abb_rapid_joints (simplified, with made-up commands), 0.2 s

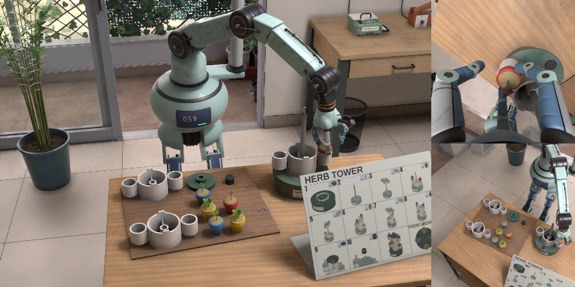R joints -35 53 58 3 60 114, 519 412 160, -2 14 -99, 15 -98 -14, 59, tips 0 -45 147, 29 16 149, -32 17 149. Torso joints 284. Base. Camera 2030 -200 1142, -85 12 -52, 16 99 -2
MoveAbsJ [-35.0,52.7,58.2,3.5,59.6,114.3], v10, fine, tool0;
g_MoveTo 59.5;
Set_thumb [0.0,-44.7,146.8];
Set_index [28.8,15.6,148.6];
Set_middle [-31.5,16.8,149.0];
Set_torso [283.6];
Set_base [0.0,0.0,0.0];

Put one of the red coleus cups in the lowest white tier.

MoveAbsJ [-35.0,52.6,58.4,3.5,59.4,114.3], v10, fine, tool0;
g_MoveTo 57.1;
Set_thumb [0.0,-44.3,146.8];
Set_index [27.2,15.5,148.5];
Set_middle [-30.1,16.6,149.0];
Set_base [0.0,-0.2,0.0];
